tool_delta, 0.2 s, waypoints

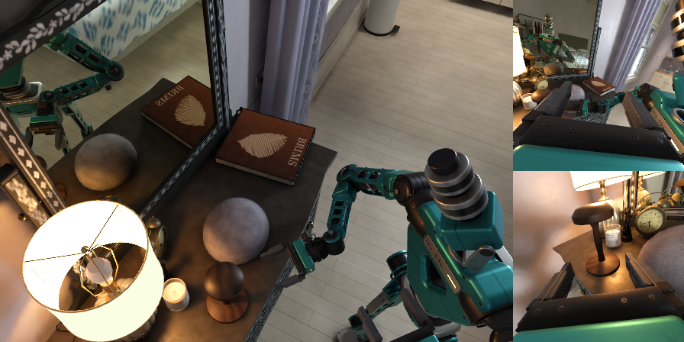R 52 1209 537, -91 18 -37, -38 0 93, 94. L 273 885 318, -36 7 93, 93 -2 37, 94. Camera 1326, 0 80 60, 100 -1 0

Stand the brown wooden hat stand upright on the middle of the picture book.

R501500516 L500500500
